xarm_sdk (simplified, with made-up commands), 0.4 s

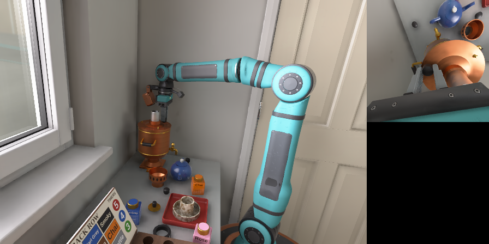R 605 1 240, 0 0 -100, -40 92 0, 25. Camera -66 806 558, 54 -79 -30, -81 -58 8
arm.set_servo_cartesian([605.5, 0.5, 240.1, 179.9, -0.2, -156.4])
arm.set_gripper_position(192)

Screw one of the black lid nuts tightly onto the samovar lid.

arm.set_servo_cartesian([605.5, 0.2, 237.9, 179.9, -0.2, -191.3])
arm.set_gripper_position(270)
